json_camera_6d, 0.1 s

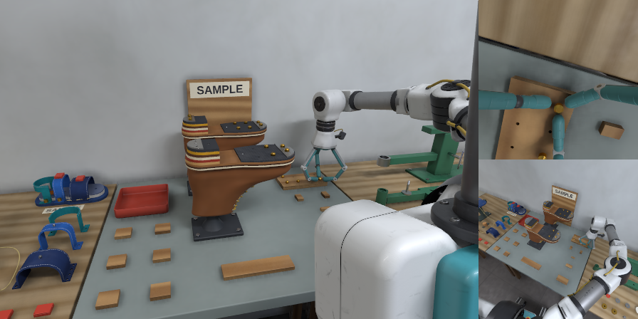R 281 91 1071, 1 92 38, -3 38 -92, 20, tips 0 -16 167, 14 8 167, -14 8 167. Base. Camera 485, 0 -93 -38
{"arm": {"position": [0.281, 0.091, 1.071], "rotation": [1.000, 0.007, -0.030, -0.031, 0.380, -0.924], "gripper": 0.020, "thumb": [0.000, -0.016, 0.167], "index": [0.014, 0.008, 0.167], "middle": [-0.014, 0.008, 0.167]}, "base": [0.000, 0.000, 0.000]}

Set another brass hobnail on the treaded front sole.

{"arm": {"position": [0.280, 0.091, 1.072], "rotation": [1.000, 0.007, -0.030, -0.031, 0.381, -0.924], "gripper": 0.016, "thumb": [0.000, -0.013, 0.167], "index": [0.012, 0.007, 0.167], "middle": [-0.012, 0.007, 0.167]}, "base": [0.000, 0.000, 0.000]}
